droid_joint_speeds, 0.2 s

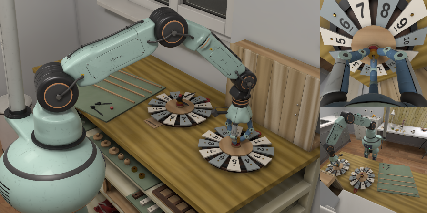R joints 19 58 72 2 45 -46, 581 -202 62, 0 0 -100, 90 44 0, 21, tips 0 -18 146, 16 9 146, -16 10 145. Torso joints 318. Base. Camera -432 -1060 974, 52 68 -51, 79 -61 0

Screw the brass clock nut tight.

[0.00, 0.00, 0.00, -0.01, 0.01, 2.06, 0.96, 0.000, 0.000, 0.000, 0.000, 0.000, 0.000, 0.000, 0.000, 0.000, 0.000, 0.000, 0.000, 0.00]
